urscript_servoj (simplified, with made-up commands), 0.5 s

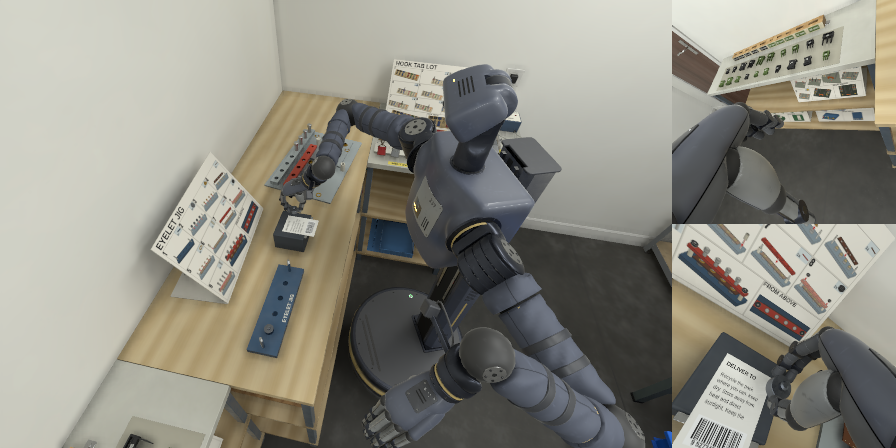R joints 65 63 -78 132 38 -91 92, 458 -260 128, 0 0 -100, 91 -41 0, 20, tips 15 29 124, 24 64 126, 6 65 125, -10 43 55, -22 42 51. L joints 127 111 -90 136 -98 94 -144, 328 442 316, 0 0 -100, -97 -26 0, 96, tips 15 12 123, 21 -106 124, 4 -106 125, -13 -107 122, -28 -104 102. Torso joints 699. Base. Camera 475 560 990, -13 -64 -76, -98 17 2
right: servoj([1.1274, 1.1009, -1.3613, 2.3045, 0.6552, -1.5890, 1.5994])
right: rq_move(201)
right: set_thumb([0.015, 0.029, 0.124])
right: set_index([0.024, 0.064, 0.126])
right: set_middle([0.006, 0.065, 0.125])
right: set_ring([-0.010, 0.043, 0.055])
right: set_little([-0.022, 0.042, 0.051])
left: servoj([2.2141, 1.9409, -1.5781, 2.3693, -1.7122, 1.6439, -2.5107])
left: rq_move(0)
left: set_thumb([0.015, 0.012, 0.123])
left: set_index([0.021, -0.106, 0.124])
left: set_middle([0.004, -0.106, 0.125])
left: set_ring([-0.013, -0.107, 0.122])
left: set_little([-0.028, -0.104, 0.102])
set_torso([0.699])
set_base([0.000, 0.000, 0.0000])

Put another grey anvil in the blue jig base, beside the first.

right: servoj([1.1830, 0.7045, -1.3889, 2.1074, 0.6288, -1.7029, 1.6052])
right: rq_move(241)
right: set_thumb([0.017, 0.048, 0.119])
right: set_index([0.023, 0.053, 0.122])
right: set_middle([0.006, 0.056, 0.121])
right: set_ring([-0.010, 0.043, 0.056])
right: set_little([-0.021, 0.041, 0.051])
left: servoj([2.2142, 1.9416, -1.5775, 2.3696, -1.7112, 1.6443, -2.5110])
set_base([0.000, 0.000, -0.0001])
